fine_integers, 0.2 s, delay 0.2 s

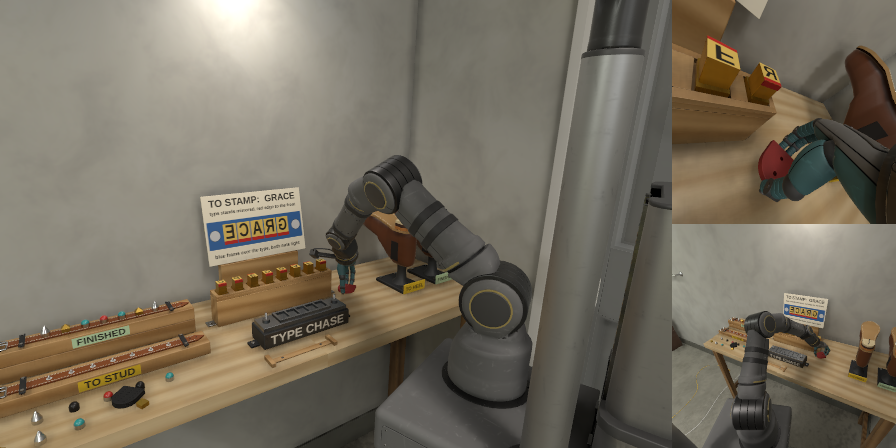R 532 -228 47, 0 0 -100, 36 -93 0, 44, tips 13 12 105, 18 68 105, 3 68 105. Base. Camera -108 665 527, 58 -77 -26, -79 -61 2
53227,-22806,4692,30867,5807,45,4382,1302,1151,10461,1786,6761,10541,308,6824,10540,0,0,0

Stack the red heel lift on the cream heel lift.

52030,-25849,14233,30419,7778,59,2916,1472,3310,10064,1684,5377,10347,328,6058,10423,-22,-10,0
